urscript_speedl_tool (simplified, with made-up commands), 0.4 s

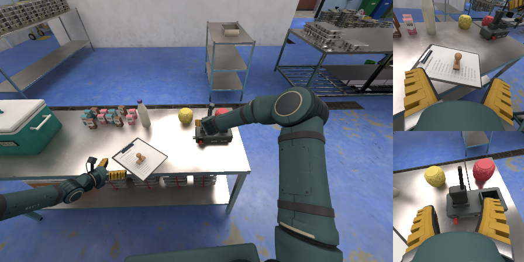R 57 582 643, -3 62 79, 100 0 4, 72. L -375 658 418, 46 41 79, 86 0 -51, 87. Camera 772, 0 71 70, 100 0 0

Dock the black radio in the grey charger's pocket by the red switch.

right: speedl(in_tool([-0.001, -0.001, -0.048, 0.00, 0.00, 0.00]), a=5)
right: rq_move(1)
left: speedl(in_tool([0.000, 0.000, 0.000, 0.00, 0.00, 0.00]), a=5)
left: rq_move(0)
